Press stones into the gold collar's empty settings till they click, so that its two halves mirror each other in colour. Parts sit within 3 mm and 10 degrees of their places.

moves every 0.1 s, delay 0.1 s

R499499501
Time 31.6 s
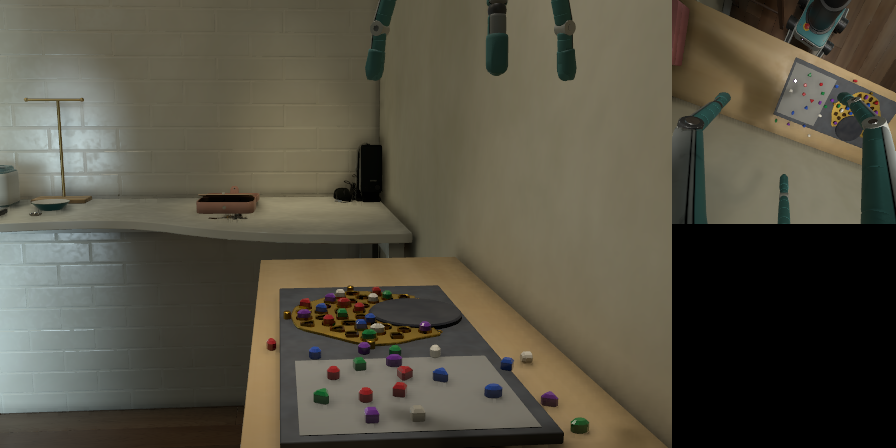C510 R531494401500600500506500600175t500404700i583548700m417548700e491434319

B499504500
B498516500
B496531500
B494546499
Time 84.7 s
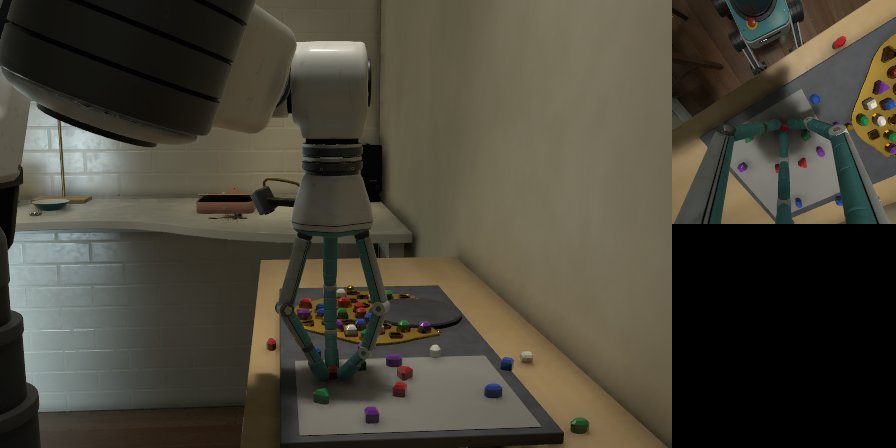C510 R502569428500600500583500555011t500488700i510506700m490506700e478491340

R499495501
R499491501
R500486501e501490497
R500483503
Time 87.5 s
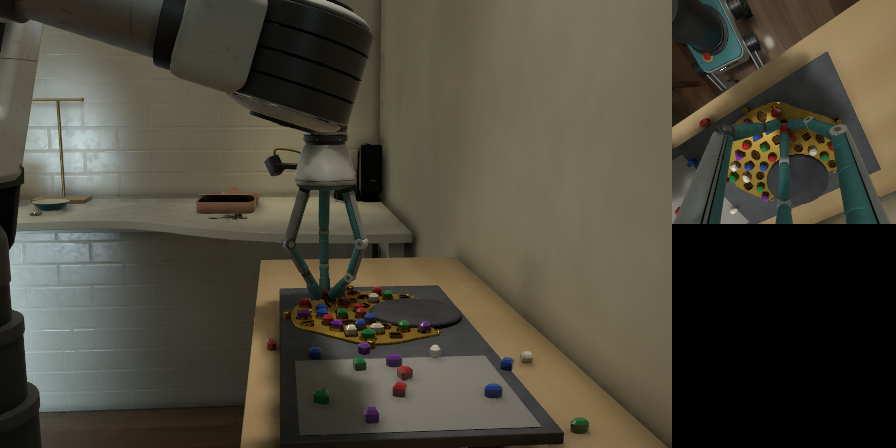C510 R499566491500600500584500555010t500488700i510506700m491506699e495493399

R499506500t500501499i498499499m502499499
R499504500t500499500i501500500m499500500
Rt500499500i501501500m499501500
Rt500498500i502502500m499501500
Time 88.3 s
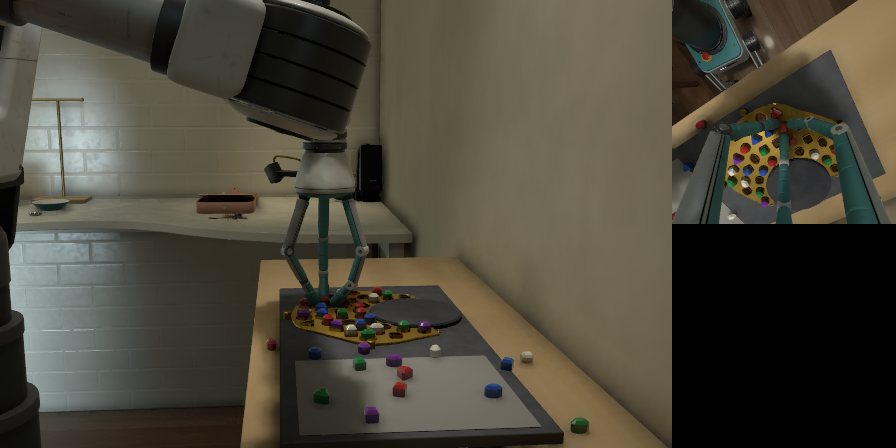C510 R499568490500600500584500555017t500484700i513507699m488507700e494494399

R501488502i502502501
R502490503t500503500i497499500m502498500
R502494504t500506500i495497500m504497500
R502498503i495497500m504497500
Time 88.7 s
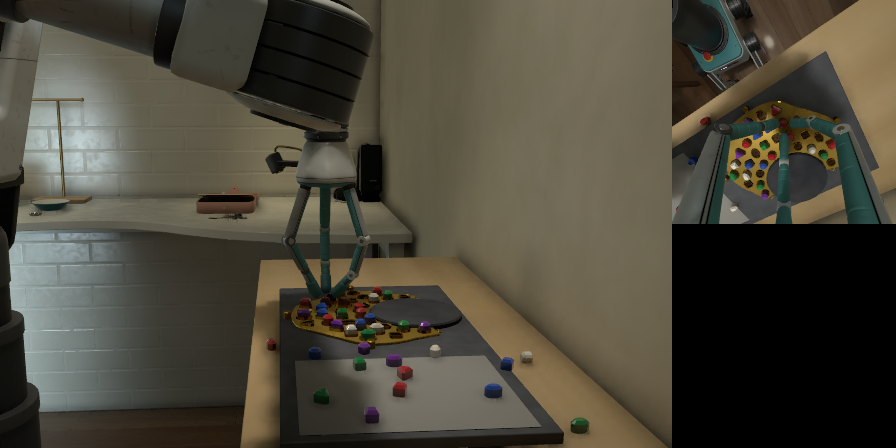C510 R500564491500600500584500555013t500488700i512507700m489506700e495492399

R501501502t500506500i495497500m505498500
Rt500506500i495497500m505498500
R499502502t500506500i495497500m505498500
R499503501t500504500i495497500m504497500
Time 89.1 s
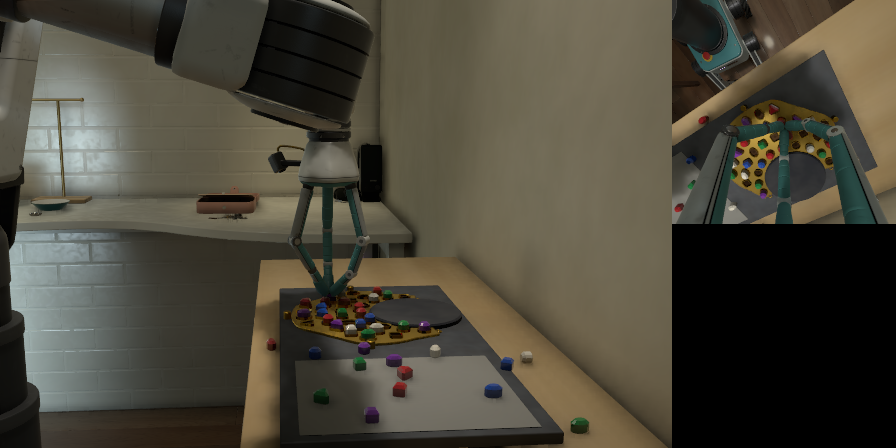C510 R500565491500600500584500555001t500494700i506504700m494504700e495492400

R499507501t500506498i493496497m506496497
R499510500t500507498i492495497m508495497
R498514500t500508497i490494496m510494496
R498516499m510493496
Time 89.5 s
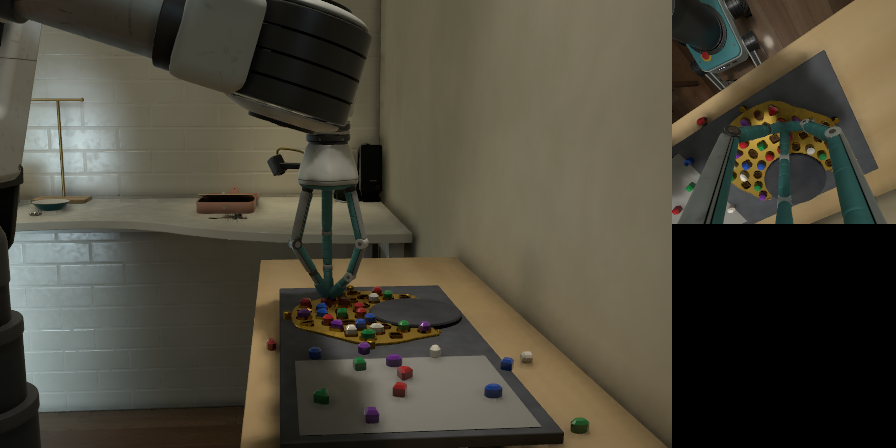C510 R500566491500600500584500555000t500496699i505504700m495504700e495493400

R499516500t500507498i490493496
R500515500
hold
hold
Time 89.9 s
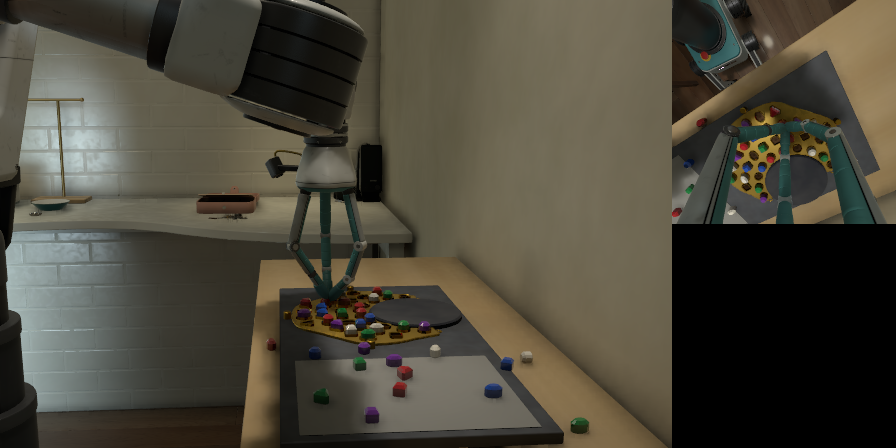C510 R499566491500600500584500555000t500498697i505505700m495505700e494494400

R500502501e501497498
R501490499i491493496
R503484492t500500501i496496497m504495497
R505481482500499500500t500492500i505501498m495501498
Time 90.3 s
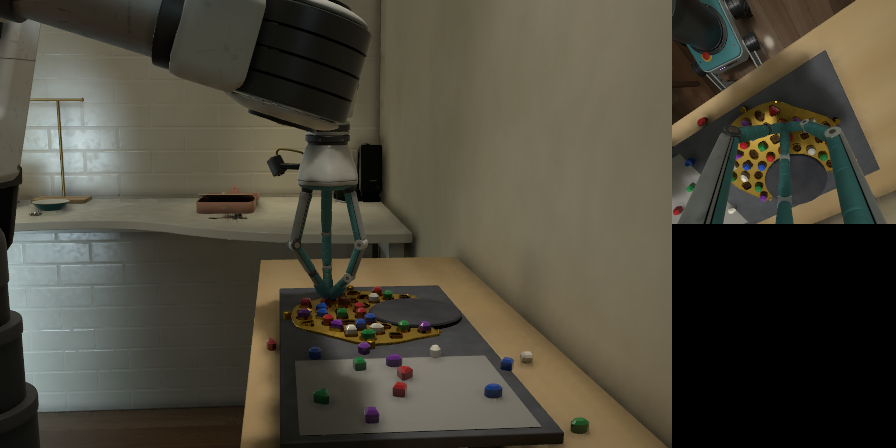C510 R500565491500600500584500555000t500496699i505504700m495504700e495492399

R509483467t500486500i510505499m489505499
R514487454500499500500t500487500i510506500m489506500
R518491446m493504501
R519494444499499500500t500498500
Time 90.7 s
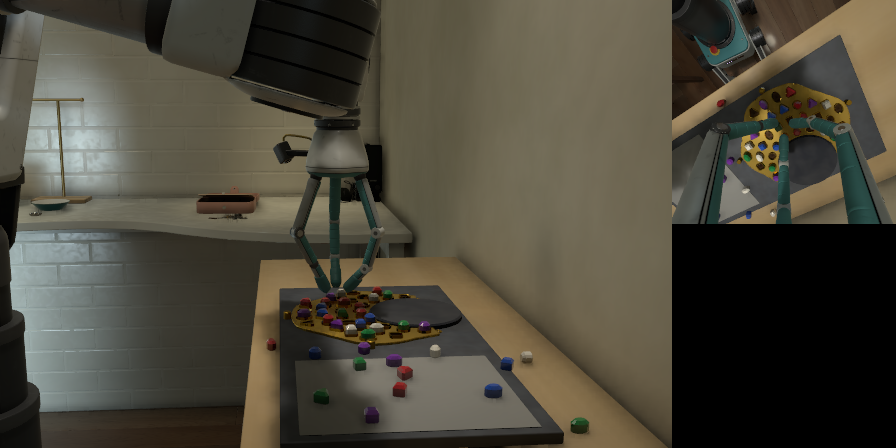C510 R504560479500600500583500556023t500482699i515509699m485509699e495490390

R518497444499498500500
R518499444e491493449
R518502444e488493449
R519504444500499500500
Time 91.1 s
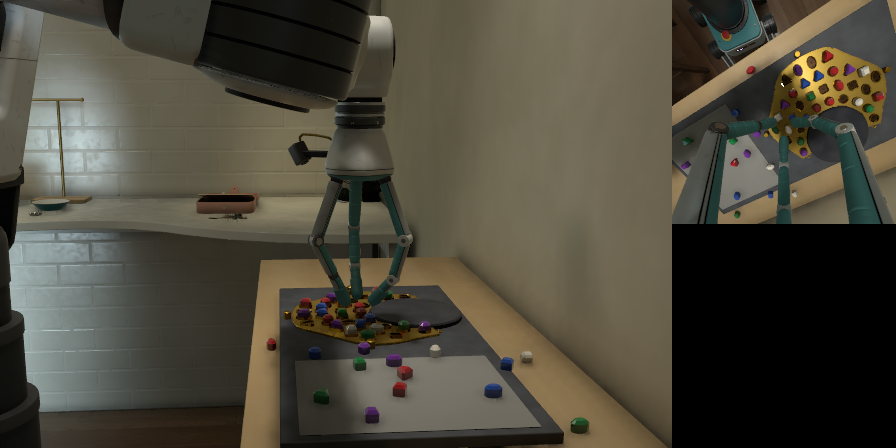C510 R511559458500600500582500557025t500481699i516509699m484509699e492487368

R518507447
R516509451499499500500
R512511462499499500500
R508511474
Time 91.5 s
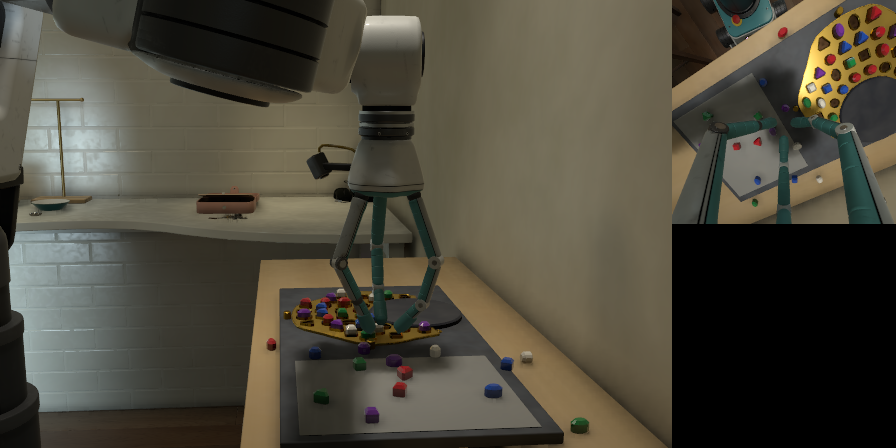C510 R517562440500600500582500558025t500481699i516509699m484509699e487487354

R504508487
hold
R500500499
hold
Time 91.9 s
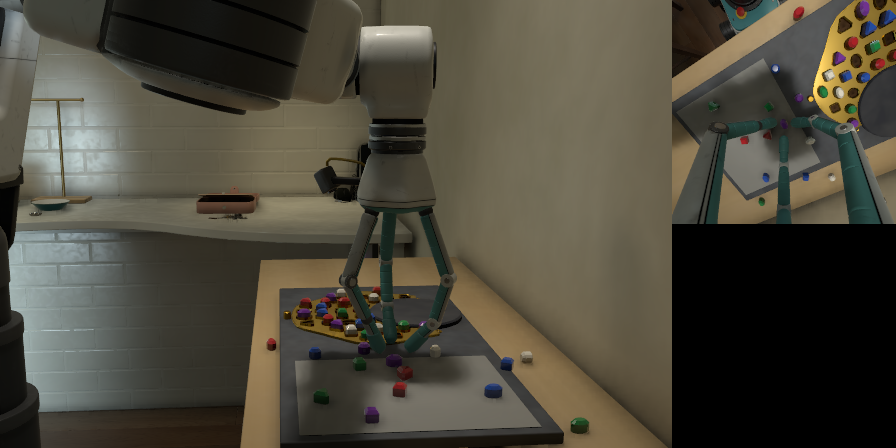C510 R518565437500600500581500558025t500481699i516509699m484509699e486488352

hold
hold
R500505502t500502500i498499500m502499500
R500510502t500503499i496497499m505498499
R499513502t500501500i499499500m502499500
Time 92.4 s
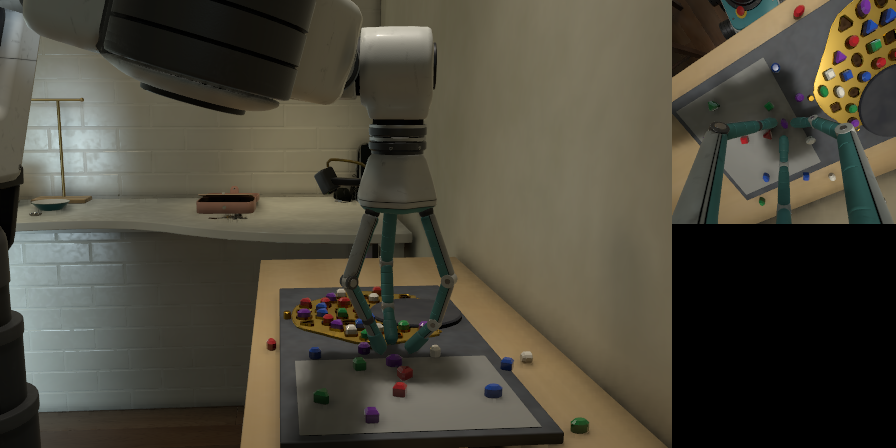C510 R518566437500600500581501558021t500483699i514508699m486508699e486488352

R499510501t500503499i497498499m503498499
Rm503498499
R499502501t500503501i497498501m503498501
R499501501t500502501i498499501m502499501
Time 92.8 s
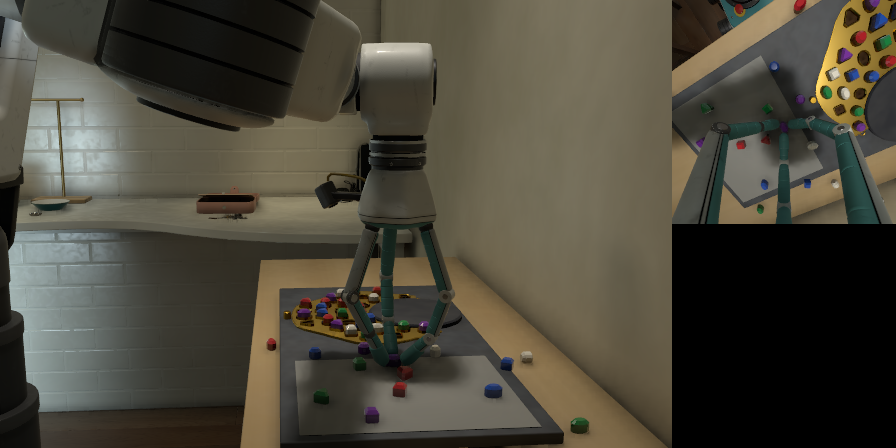C510 R518569437500600500581500558015t500485698i512507698m489506698e485490352

Rt500503501i497499501m503499501
Rt500505500i499500500m505497500
Rt500501499i498499499m502499499
Rt500503499i495496498m504497498
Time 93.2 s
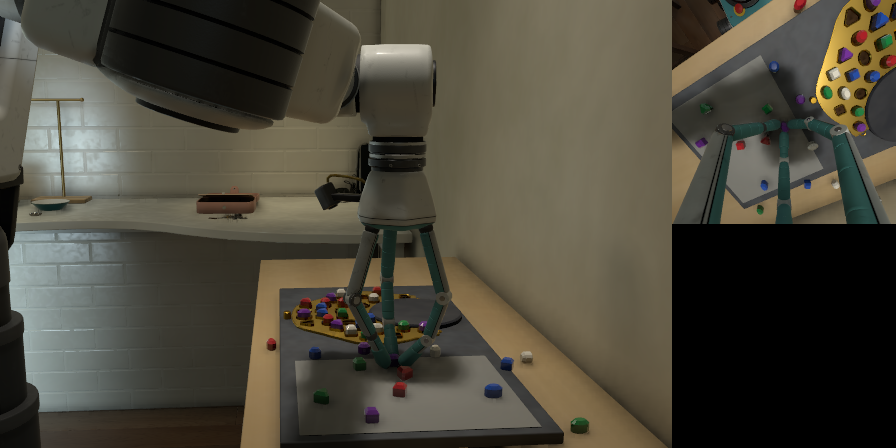C510 R518569437500600500581500558012t500488700i511507700m491506700e485490352

Ri494496498
R499497501t500503499m504498498
R499494501i496497498
R500489501
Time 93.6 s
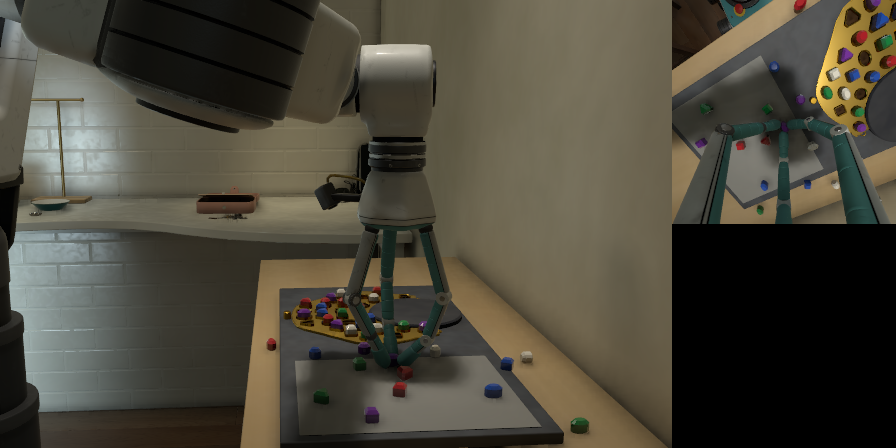C510 R518569437500600500581500558011t500488699i510506700m491505699e485490352

R500484501m504499499
R497482506
R492482514
R484484528500501500500e510494517
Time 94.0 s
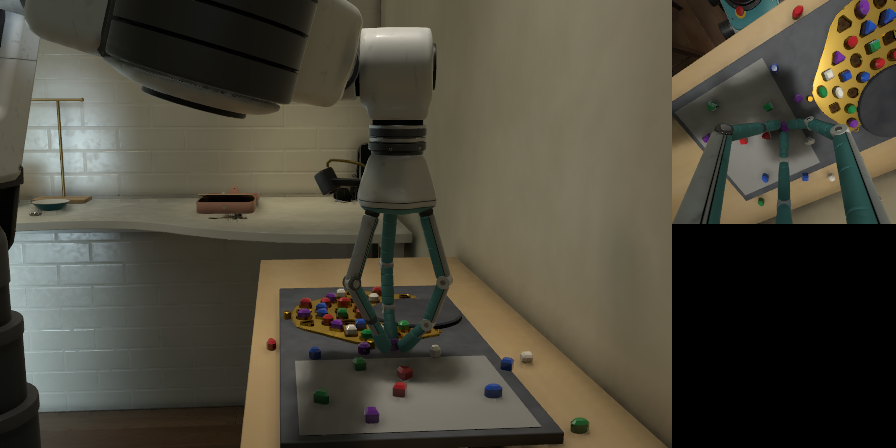C510 R518564438500600500581500558011t500488699i511506699m491505699e486488352

R476486543e514496528
R469490554500501500500
R466493559500501500500
R465497560
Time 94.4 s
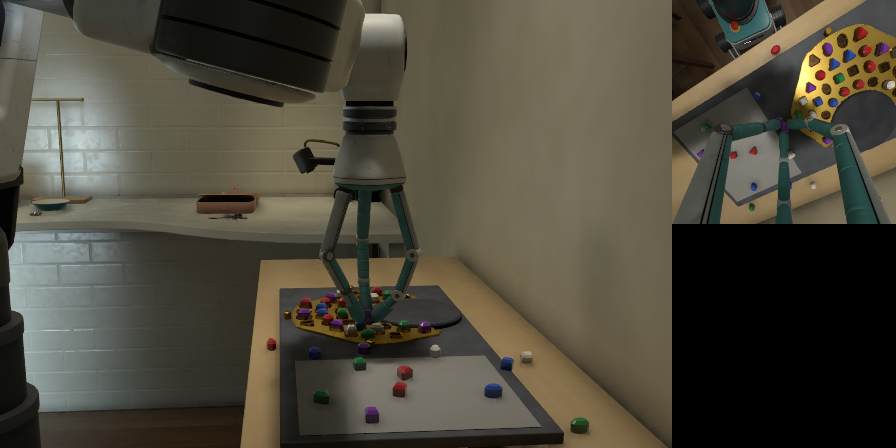C510 R510560452500600500582500557011t500488699i511506699m491505699e490487360

R465500560500501500500
R466504559500502500500
R468507556
R473510548
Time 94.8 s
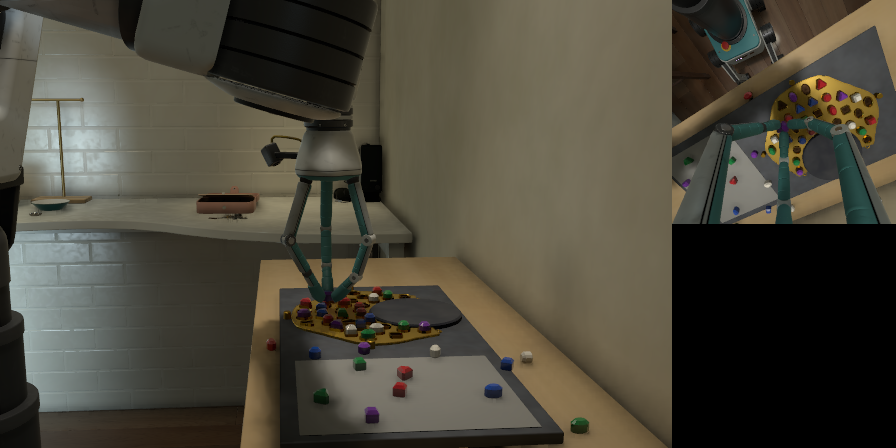C510 R499561471500600499583501556011t500488699i511506699m491505699e494490378

R479511535
R487510522
R493506511501500500500
hold
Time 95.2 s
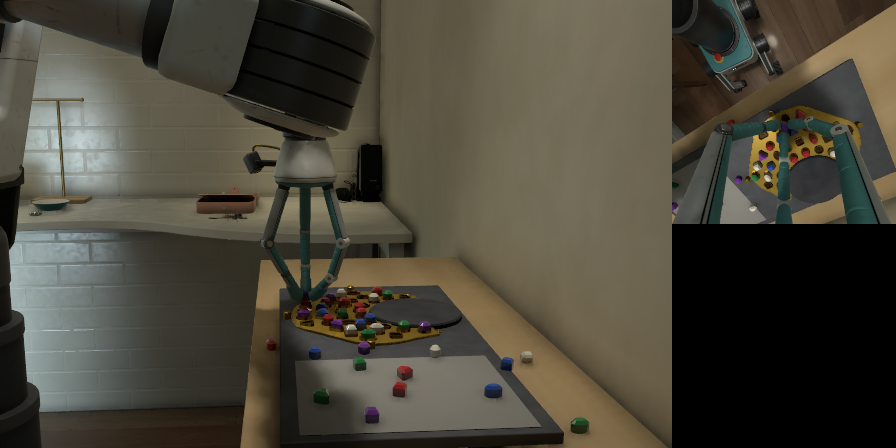C510 R492564483500600499583501555011t500488699i511506699m491505699e494493391

hold
hold
hold
hold
R500503500t500505498i492496497m507498497
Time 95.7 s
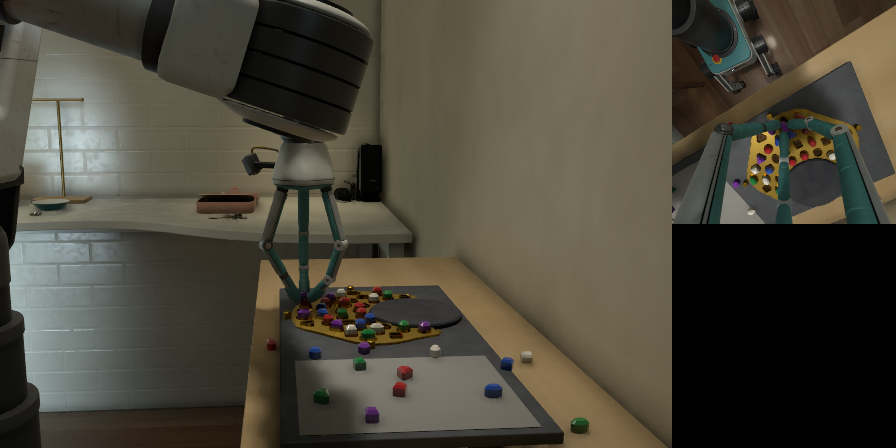C510 R492565483500600500583500556011t500488699i511506699m491505699e494494392

R500507500i491495497e500500499
R500509500
R500508501t500503499i493496498m505498498
R499506501t500501500i498499500m502499500
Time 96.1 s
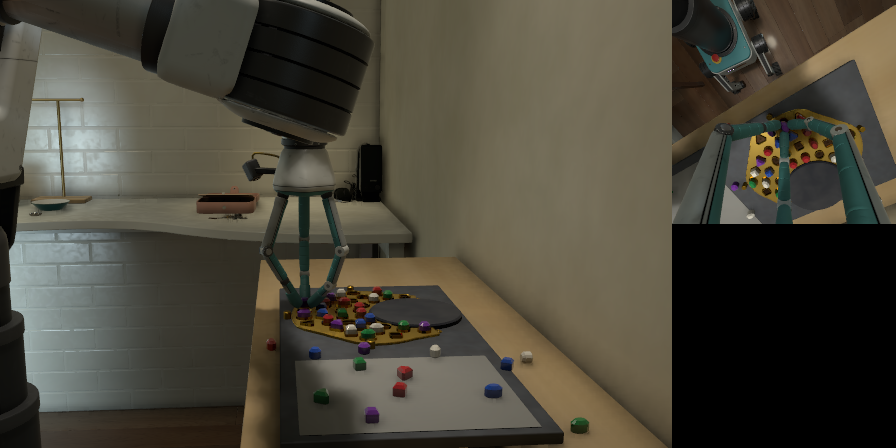C510 R492567483500600500583500556010t500488699i511506699m492505699e494494392

R499504501t500499500i501500500m499500500
Rt500499500i502501500m499501500
Rt500498500i502502500m499502500
R499500501i503502501m498502500
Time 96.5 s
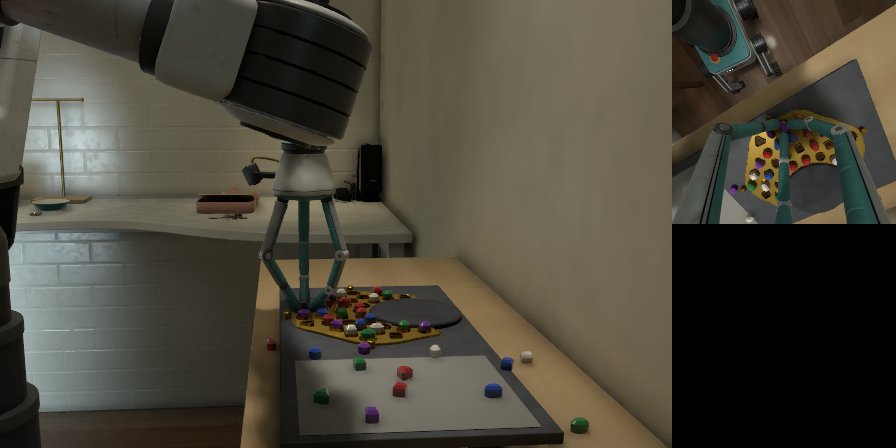C510 R492568483500600500583500556012t500486699i511506699m490506699e494495391

R499497501m499501500
R499493501i504503501
R500489502i504503501
R501488503
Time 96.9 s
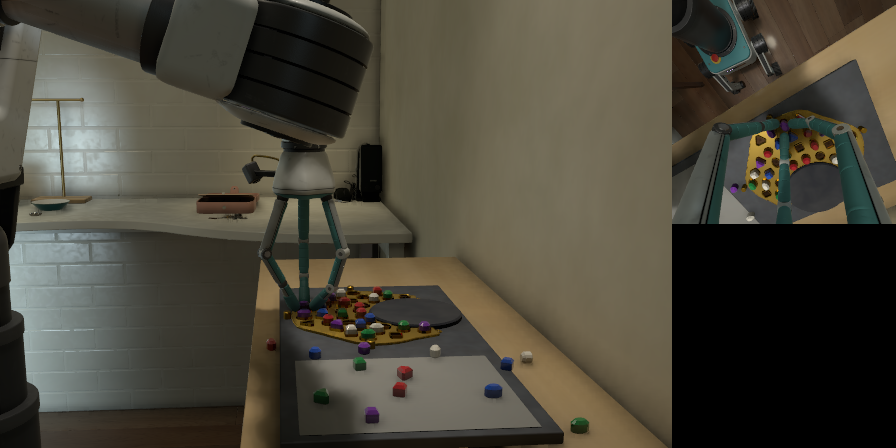C510 R492567483500600500583500556017t500485699i513508699m489507699e494495391

R501489504t500502500i498499500m501498500
R501494504t500504500i496497500m503497500
R501498504i496497500
R500501503t500504500i496497500m504498500
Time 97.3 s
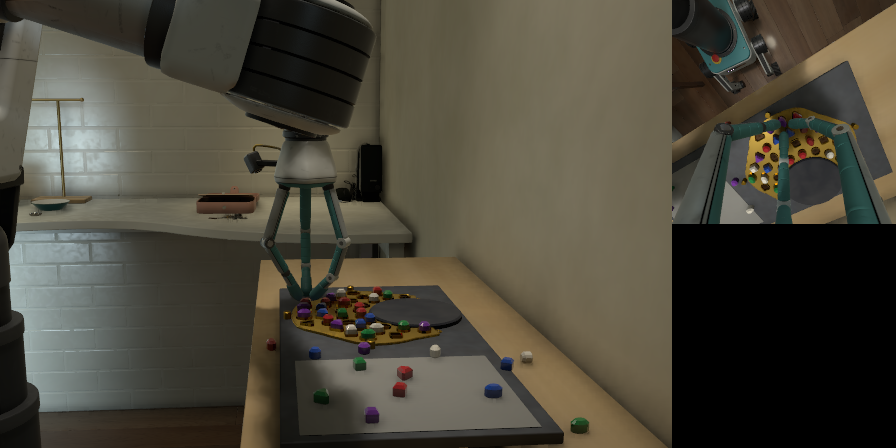C510 R493564484500600500583500556010t500489699i511506700m491505699e495493393

R500502502t500504500i495498500m504498500
R499503501t500504500i495498500m504498500
R499504500t500504500i495498500m504498500
R499507500t500504500i496497500
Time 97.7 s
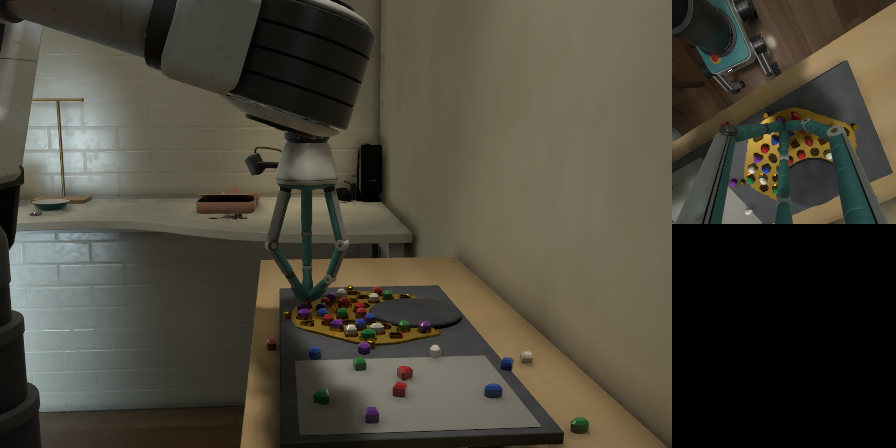C510 R493565484500600500583500556001t500493699i506504700m495503700e494493393

R498510500t500501500i498499499m501499499
R498513500t500505498i493495497m507496497
R498516499t500506498i491494496m509494496
hold
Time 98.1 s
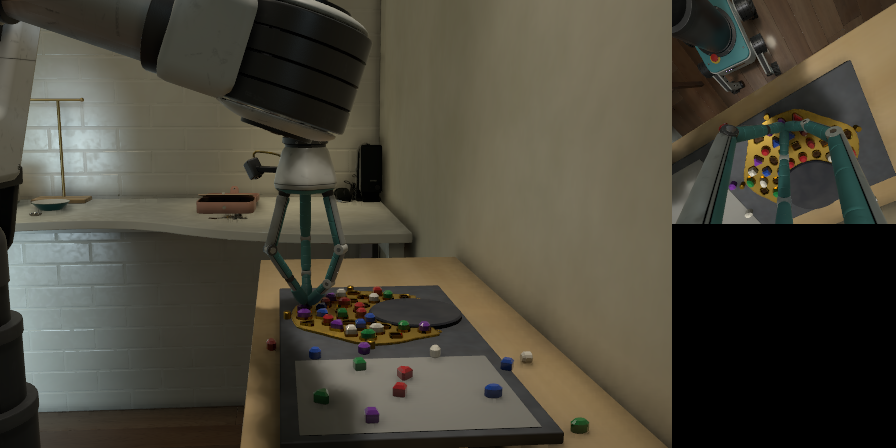C510 R492566484500600500583500556000t500496697i505504700m495504699e494494393

hold
R500514501
hold
hold
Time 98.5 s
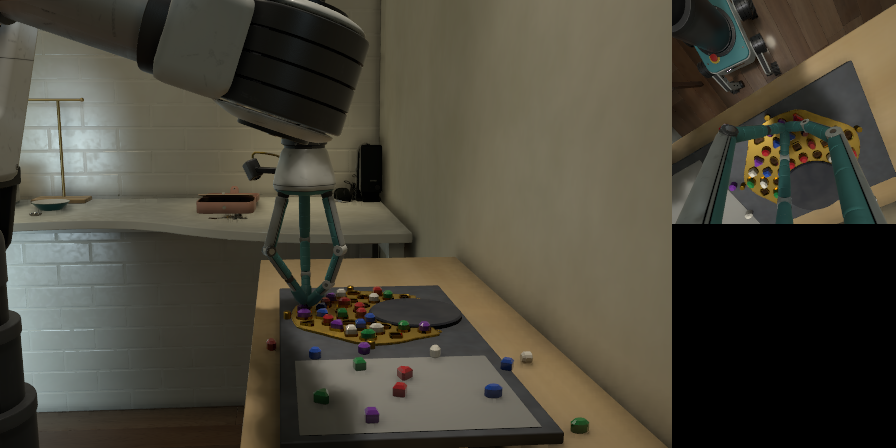C510 R492566484500600500583500556000t500496697i505504700m495504699e494495393

R500501501
R499490499499501500500t500504500
R497486492499504500500t500499501i496497498m504497498
R492486482500507500500t500492501i505502499m495502500
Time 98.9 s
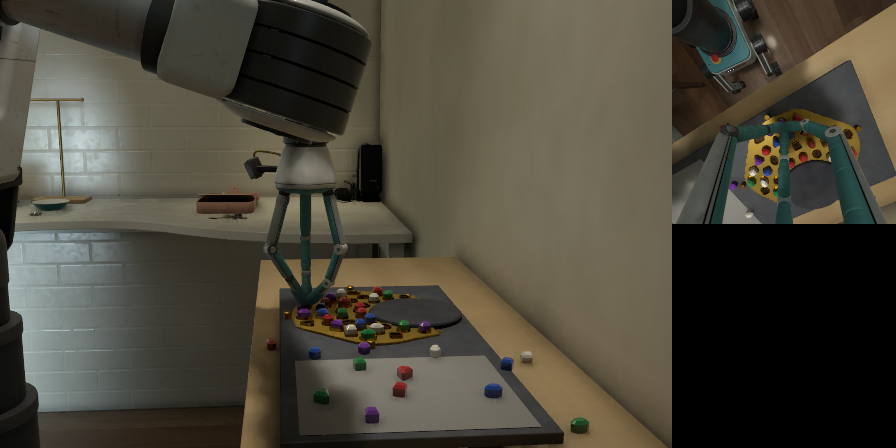C510 R492566484500600500583501555000t500495699i505503700m495503699e494494393

R486492466500513500500t500487501i511506500m489506500
R481497455500518500500m489506500e493504453
R479501449500520500500t500494500
R479503451500519500500
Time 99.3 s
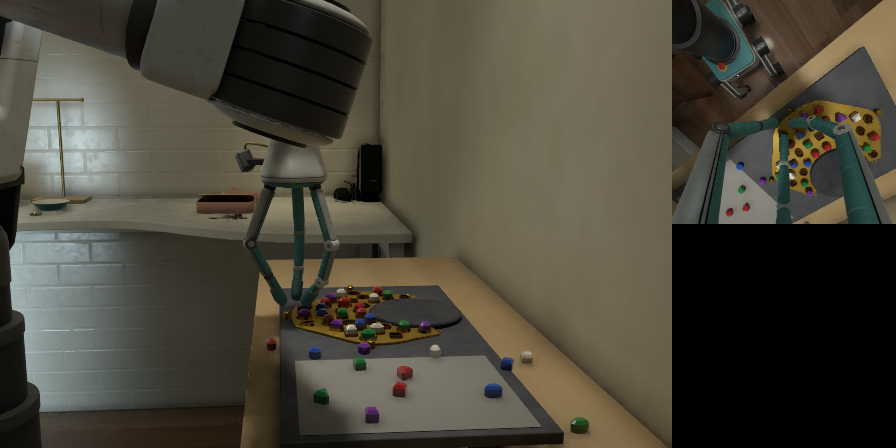C510 R488563472500600500591500541023t500482700i515509700m485508699e494494383

R484510461500515500500
R488515474499511500500
R494514487
hold
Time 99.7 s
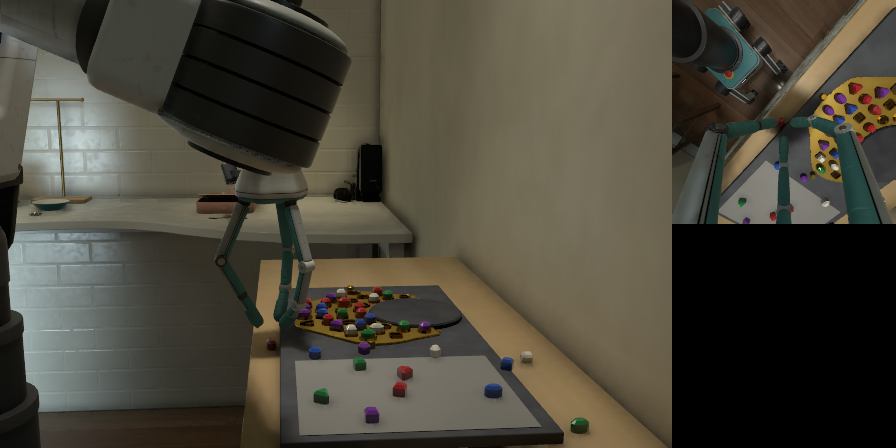C510 R483567459500600500597500525025t500481699i516509700m483509699e489498368

R499502500
hold
hold
R499500501t500505500i495497500m504498500
R499501500
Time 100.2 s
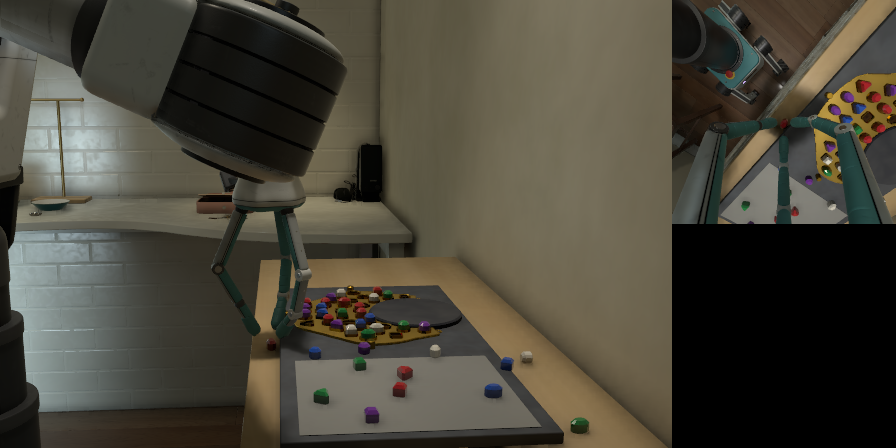C510 R483568459500600500597500524025t500481699i516509700m483509699e488499368

R499502500500499500500t500505500i495497500m504498500
R499502500t500505500i495497499m504498500
R498502501t500505500i495497500m504498500
R498502501t500505500i495498500m504498500
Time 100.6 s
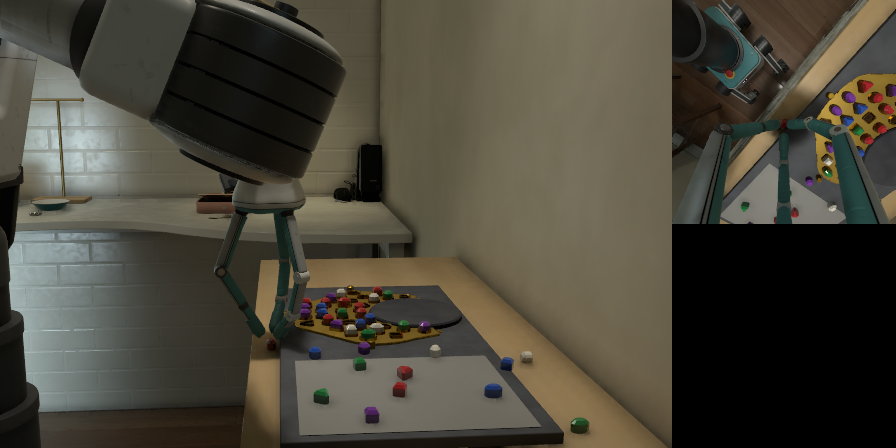C510 R483568458500600500597500525012t500488699i510505700m488507699e488499368

R498502501t500505500i496498500m504498500
R499502500t500505500i496498500m504498500
R497502500t500505500i497498500m504498500
R495501500m504498500
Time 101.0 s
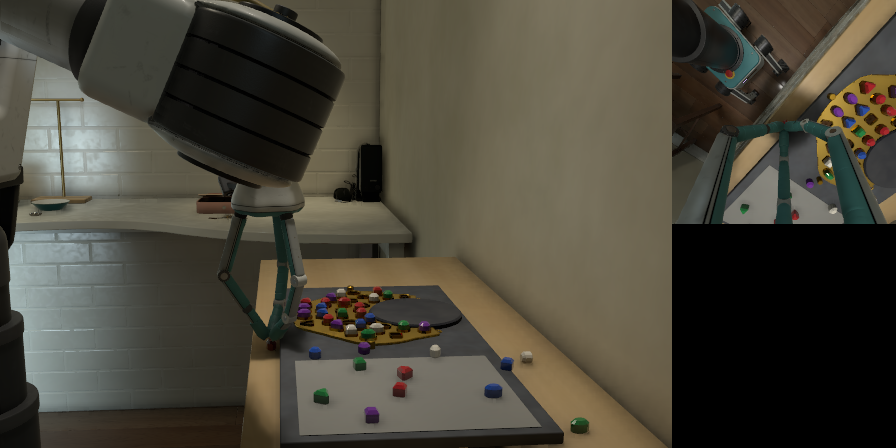C510 R483569458500600500597500525000t500494700i505503700m493504699e488500367

R493500501t500502499i498498499m501499499
R492501500t500506497i493494497m506496497
R492501500t500506498
R493500500i493495497
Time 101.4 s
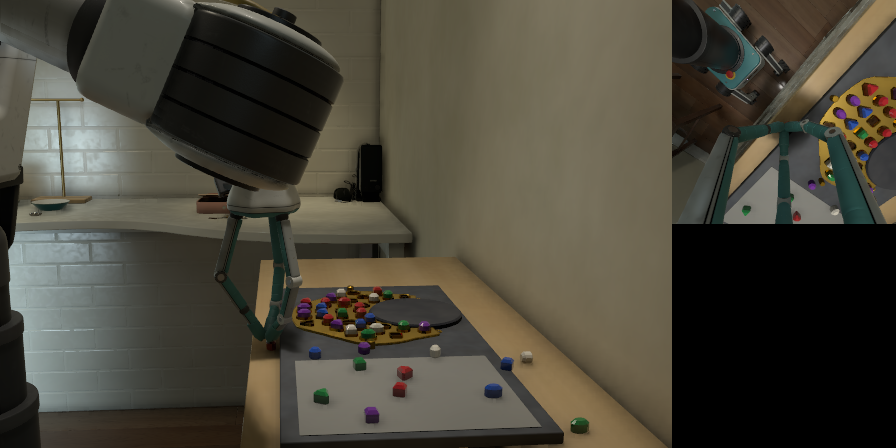C510 R481569458500600500597500525000t500495699i504504700m494504699e488500367

R494498501t500501499i498497498m502499499
R495496501t500492500i506502500m495503500
R497494501t500487500i512505500m490506500
R498494501t500488500i511506500
